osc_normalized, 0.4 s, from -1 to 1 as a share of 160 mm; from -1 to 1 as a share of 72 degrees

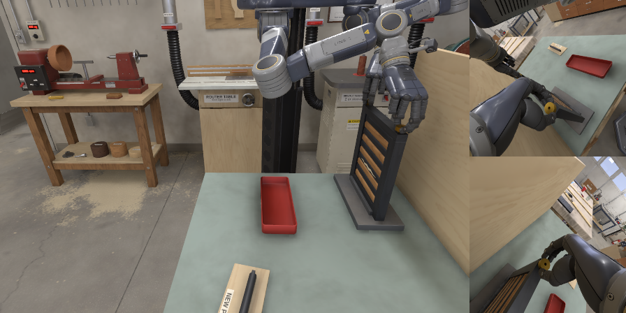R 579 -177 314, 0 0 -100, 92 -39 0, 19, tips 16 28 124, 24 62 126, 6 63 125, -10 40 61, -21 40 56. L 391 -58 312, 0 1 -100, -54 84 1, 20, tips 15 -28 124, 24 -61 126, 6 -64 125, -10 -40 64, -21 -39 58. Base. Camera 945 -837 578, -78 42 -47, 48 87 -3

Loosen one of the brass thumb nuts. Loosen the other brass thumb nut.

[0.002, 0.002, 0.000, 0.000, -0.002, 0.496, 0.92, -0.001, 0.025, -0.014, -0.001, -0.013, -0.008, 0.002, -0.014, -0.007, 0.000, 0.003, -0.018, -0.004, 0.008, -0.017, 0.012, 0.005, 0.003, 0.000, -0.001, 0.502, 0.92, 0.000, -0.003, 0.002, 0.003, 0.001, -0.003, 0.002, 0.001, 0.000, 0.000, 0.000, -0.016, 0.002, -0.004, -0.016, 0.000, 0.000, 0.000]
